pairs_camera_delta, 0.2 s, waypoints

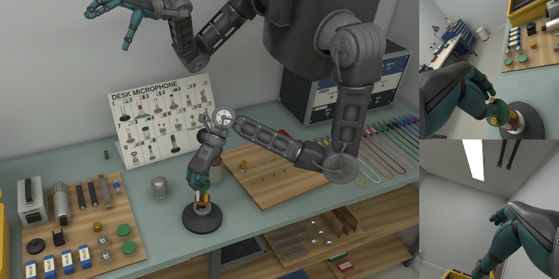R -258 -280 960, -58 81 -12, -57 -51 -64, 96, tips 15 -12 123, 21 106 124, 4 106 125, -13 107 122. L -34 133 1160, -2 78 62, 58 -49 65, 17, tips 15 -30 124, 24 -62 126, 6 -62 125, -10 -42 59. Base. Camera 1009, 2 -78 -62

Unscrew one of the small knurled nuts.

R: position x=+0 y=+0 z=+0 thumb thumb_x=+0 thumb_y=+0 thumb_z=+0 | L: position x=-1 y=+0 z=-1 rotation rx=-0.5 ry=+22.8 rz=+18.0 grip=+1 thumb thumb_x=+0 thumb_y=+0 thumb_z=+0 index index_x=-1 index_y=-1 index_z=+0 middle middle_x=+0 middle_y=-1 middle_z=+0 ring ring_x=+0 ring_y=+1 ring_z=+5 | base forward=+0 left=+0 turn_left=+0.0
